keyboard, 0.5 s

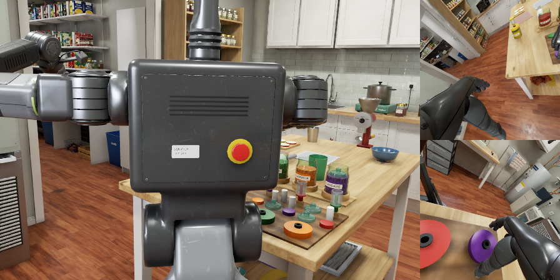R -6 438 1177, 0 100 0, -92 0 -38, 96, tips 15 -9 124, 24 102 125, 6 103 125, -10 40 67, -21 39 60. L -427 160 1066, 0 100 0, -12 0 -99, 96, tips 15 12 123, 21 -106 124, 4 -106 125, -13 -107 122, -28 -104 102. Base. Camera 480, 1 21 98, 100 -3 0

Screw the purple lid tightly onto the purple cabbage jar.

R> f12
